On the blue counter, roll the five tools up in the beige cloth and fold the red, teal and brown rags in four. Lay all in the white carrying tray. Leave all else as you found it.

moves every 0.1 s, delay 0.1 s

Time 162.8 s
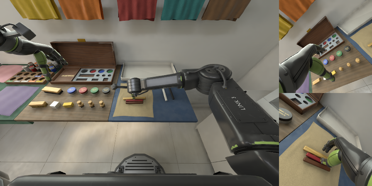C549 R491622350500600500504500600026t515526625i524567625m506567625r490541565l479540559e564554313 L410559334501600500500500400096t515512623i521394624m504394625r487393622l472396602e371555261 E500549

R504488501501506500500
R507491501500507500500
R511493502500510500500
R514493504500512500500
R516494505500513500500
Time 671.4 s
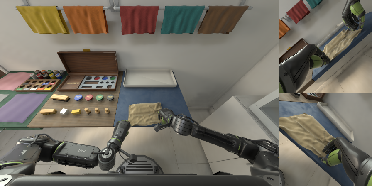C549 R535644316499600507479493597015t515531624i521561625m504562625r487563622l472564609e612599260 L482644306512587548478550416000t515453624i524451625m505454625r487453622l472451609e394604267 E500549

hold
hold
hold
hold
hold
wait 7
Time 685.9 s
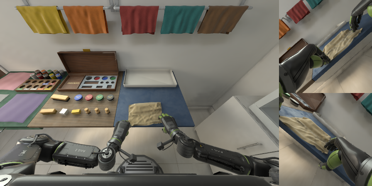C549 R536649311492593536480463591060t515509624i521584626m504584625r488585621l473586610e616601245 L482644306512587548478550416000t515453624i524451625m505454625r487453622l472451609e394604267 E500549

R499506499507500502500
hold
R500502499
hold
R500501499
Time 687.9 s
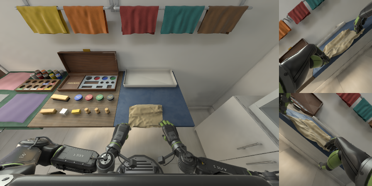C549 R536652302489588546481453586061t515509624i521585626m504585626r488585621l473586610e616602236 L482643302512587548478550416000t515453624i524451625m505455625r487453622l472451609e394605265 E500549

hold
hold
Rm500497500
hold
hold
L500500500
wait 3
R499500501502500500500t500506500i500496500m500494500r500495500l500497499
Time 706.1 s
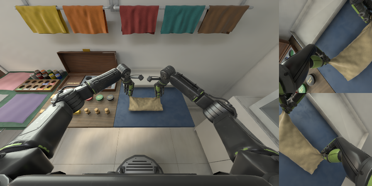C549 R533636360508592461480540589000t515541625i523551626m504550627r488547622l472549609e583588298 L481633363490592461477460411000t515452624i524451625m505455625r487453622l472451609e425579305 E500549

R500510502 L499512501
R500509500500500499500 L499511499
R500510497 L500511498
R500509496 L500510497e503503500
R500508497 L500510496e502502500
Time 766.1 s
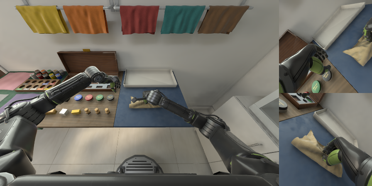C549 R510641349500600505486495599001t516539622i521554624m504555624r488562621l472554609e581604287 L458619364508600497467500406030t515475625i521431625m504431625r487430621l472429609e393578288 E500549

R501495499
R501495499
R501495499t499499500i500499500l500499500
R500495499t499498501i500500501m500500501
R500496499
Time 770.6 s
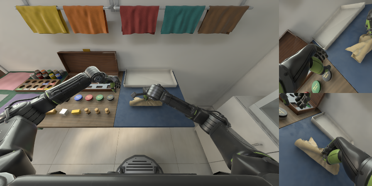C549 R510631350500600505486495599000t515538624i522550626m504549625r488556621l473549609e582600290 L458619364508600497467500406030t515475625i521431625m504431625r487430621l472429609e393578288 E500549

R500496499
R500496499
R501496499
R501496499
hold
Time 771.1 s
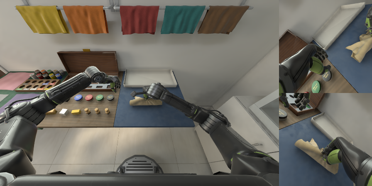C549 R510629350500600505486495599000t515538624i522550626m504549625r488556621l473549609e582600291 L458619364508600497467500406030t515475625i521431625m504431625r487430621l472429609e393578288 E500549

hold
hold
R500497499 L498496496501500500500
R500494500 L494492492502500500500
R499492500 L491490489503500500500
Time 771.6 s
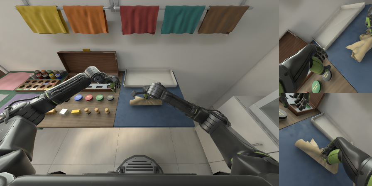C549 R510628350500600505486495599000t515538624i522550626m504549625r488556621l473549609e581599291 L458619364508600497467500406030t515475625i521431625m504431625r487430621l472429609e392578287 E500549

R499492499 L490489487503500501500
R499492499 L489487486503500501500
R500491500 L487485486504500500500
R500490500 L487485485504500500500
R499490500 L487485484504500501500
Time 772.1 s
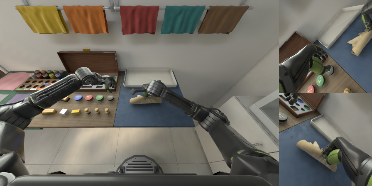C549 R510625350500600505486495599000t515538624i522550626m504549625r488556621l473549609e581598293 L452613358508600504467506406030t515475625i521431625m504431625r487430621l472429609e385575280 E500549

R499490500 L486485484504500501500
R500490500 L486486484504500500500
R500490500 L487486484503500500500
R499491500 L488486485503500501500
R499492500 L490487487503500501500
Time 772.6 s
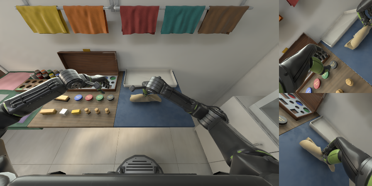C549 R509620351500600505486495599000t515538624i522550626m504549625r488556621l473549609e580596295 L444606350507599511467513406030t515475625i521431625m504431625r487430621l472429609e377571270 E500549

R500493500 L491489488503500500500
R501494499 L493491490502500500500
R501495499 L495493493501500500500
L498496496
L500498498
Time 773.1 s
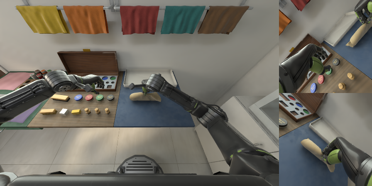C549 R509617351500600505486495599000t515538624i522550626m504549625r488556621l473549609e579595296 L439601345506599516467517407030t515475625i521431625m504431625r487430621l472429609e372567262 E500549

hold
hold
hold
hold
B504500500
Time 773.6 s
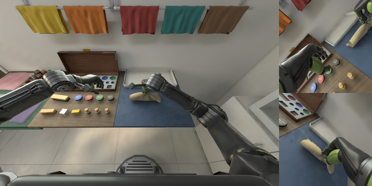C549 R509617351500600505486495599000t515538624i522550626m504549625r488556621l473549609e579595296 L439600344506599516467517407030t515475625i521431625m504431625r487430621l472429609e372566262 E500549

B513500501
B525500501
B536500501
B544500502
L501501503 B548501502
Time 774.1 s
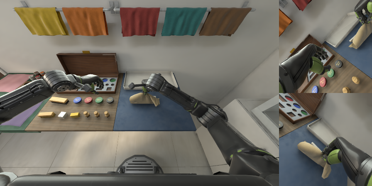C549 R509616352500600505486495599000t515538624i522550626m504549625r488556621l473549609e579595298 L439600345506598516467518407030t515475625i521431625m504431625r487430621l472429609e372567264 E500549

B548501502
B545500502
B537500502
L502497495501500501500 B527500501
B516500501
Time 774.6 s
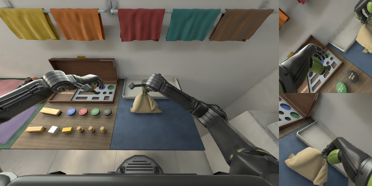C549 R509617351500600504486496599000t515538624i522550626m504549625r488556621l473549609e579595294 L439601344506599516467517407030t515475625i521431625m504431625r487430621l472429609e372566260 E500549

hold
hold
hold
hold
hold
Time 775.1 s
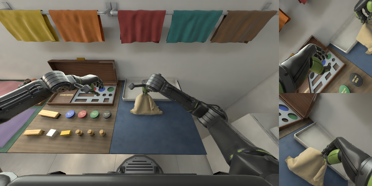C549 R509616351500600505486495599000t515538624i522550626m504549625r488556621l473549609e579595296 L439600344505598517467518407030t515475625i521431625m504431625r487430621l472429609e372566262 E500549

L501500502
hold
hold
hold
hold
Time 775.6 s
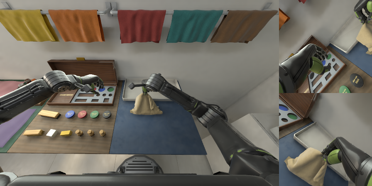C549 R508617351500600505486495599000t515538624i522550626m504549625r488556621l473549609e579595296 L439600344506599516467517407030t515475625i521431625m504431625r487430621l472429609e372566262 E500549

hold
hold
hold
hold
hold
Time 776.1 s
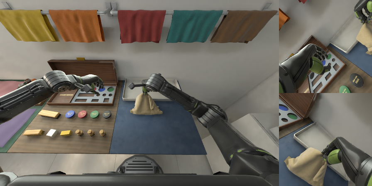C549 R509617351500600505486495599000t515538624i522550626m504549625r488556621l473549609e579595296 L439600344506599516467517407030t515475625i521431625m504431625r487430621l472429609e372566262 E500549

B499500500
B491500500
B477500500
B463501500
B451501500
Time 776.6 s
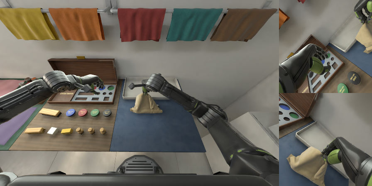C550 R509617350500600504486496599000t515538624i522550626m504549625r488556621l473549609e579595295 L439601343506599516467517407030t515475625i521431625m504431625r487430621l472429609e372566261 E500549

B445501500
B446500500
B452500499
B463501499
B477501500
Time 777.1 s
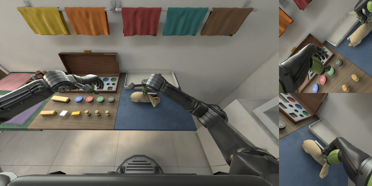C549 R509616352500600505486495599000t515538624i522550626m504549625r488556621l473549609e579595300 L439600345506598517467518407030t515475625i521431625m504431625r487430621l472429609e372567266 E500549

hold
hold
hold
hold
hold
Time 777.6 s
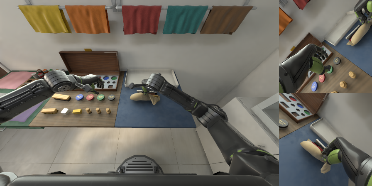C549 R509617351500600504486496599000t515538624i522550626m504549625r488556621l473549609e579595295 L439601344506599516467517407030t515475625i521431625m504431625r487430621l472429609e372567261 E500549

hold
hold
hold
hold
hold
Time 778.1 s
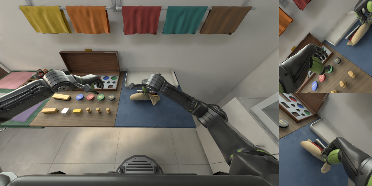C549 R509617351500600505486495599000t515538624i522550626m504549625r488556621l473549609e579595296 L439600344506599516467517407030t515475625i521431625m504431625r487430621l472429609e372566262 E500549

hold
hold
hold
hold
hold
hold
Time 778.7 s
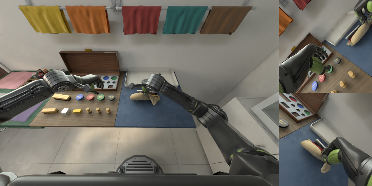C549 R509617351500600505486495599000t515538624i522550626m504549625r488556621l473549609e579595296 L439600344506599516467517407030t515475625i521431625m504431625r487430621l472429609e372566262 E500549

hold
hold
hold
hold
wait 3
L505500502500503500500t500506500i500494500m500494500r500494500l501494500
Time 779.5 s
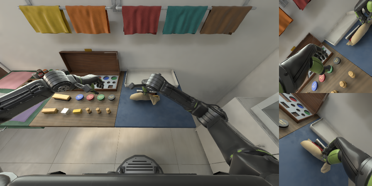C549 R509617351500600505486495599000t515538624i522550626m504549625r488556621l473549609e579595296 L439600344506599516467517407030t515475625i521431625m504431625r487430621l472429609e372566262 E500549

L509502506500506500500t500507500i500493500m500493500r500493500l501493500
L511504509500508500500m500494500l500494500
L513505511500510501500
L515505513500511501500
L516505513500512500500
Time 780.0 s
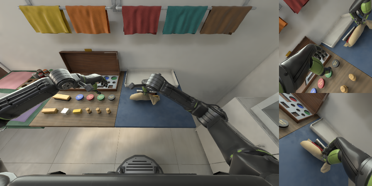C549 R509617351500600505486495599000t515538624i522550626m504549625r488556621l473549609e579595296 L443603348507599515456517412043t515482625i521424625m504424625r487423621l472421609e375569267 E500549

L517506514500513500500
L518507515500514500500
L518508516500514501500
L519508517500514501500
L519508517500515500500
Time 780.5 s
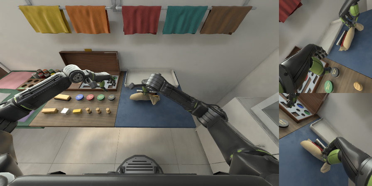C549 R509617351500600505486495599000t515538624i522550626m504549625r488556621l473549609e579595296 L452607357510599512435516425044t515482625i521424625m504424625r487423621l472421609e382573277 E500549

L519508516500515500500
L519507516500515501500
L520507516500515501500
L519507516500514500500
L518507515500513500500
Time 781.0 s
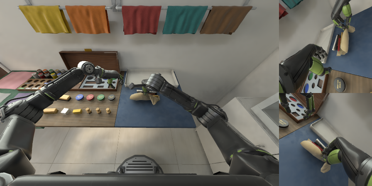C549 R508617351500600505486495599000t515538624i522550626m504549625r488556621l473549609e579595296 L462611366512599508417515447044t515482625i521424625m504424625r487423621l472421609e394576289 E500549

L516506514500512501500
L515505513500512501500
L514504511500510500500
L512504509500509500500
L509503507500507501500
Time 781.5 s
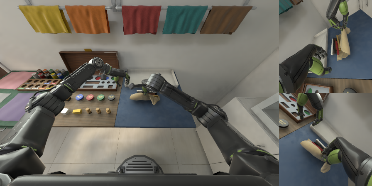C549 R508617351500600505486495599000t515538624i522550626m504549625r488556621l473549609e578595296 L471615374514599504407514467044t515482625i521424625m504424625r487423621l472421609e409577299 E500549

L508502505500505501500
L505500503501503500500
hold
hold
hold
